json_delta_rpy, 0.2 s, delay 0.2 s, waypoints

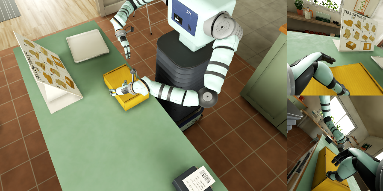R 365 -130 946, 14 40 -91, 31 85 42, 26, tips 13 20 105, 18 58 106, 3 59 106. L 516 5 912, -14 -82 -56, -97 0 23, 81, tips 9 10 103, 18 -86 105, 4 -88 105. Base. Camera 763 625 1775, -31 -47 -83, -82 57 -1

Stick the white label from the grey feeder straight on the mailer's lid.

{"right": {"position": {"x": 5.2, "y": -5.3, "z": 2.2}, "rotation": {"roll": -0.7, "pitch": 0.0, "yaw": 0.1}, "grip": 0.56, "thumb": {"thumb_x": 0.0, "thumb_y": -11.2, "thumb_z": 0.0}, "index": {"index_x": 0.0, "index_y": 11.3, "index_z": 0.0}, "middle": {"middle_x": 0.0, "middle_y": 10.3, "middle_z": 0.0}}, "left": {"position": {"x": -4.3, "y": 41.0, "z": 33.4}, "rotation": {"roll": 2.9, "pitch": -2.1, "yaw": -5.2}, "grip": 0.75, "thumb": {"thumb_x": 3.3, "thumb_y": -16.0, "thumb_z": 1.5}, "index": {"index_x": -0.1, "index_y": 10.7, "index_z": 0.5}, "middle": {"middle_x": 0.0, "middle_y": 12.3, "middle_z": 0.0}}, "base": {"forward": 0.1, "left": -0.7, "turn_left": 0.0}}
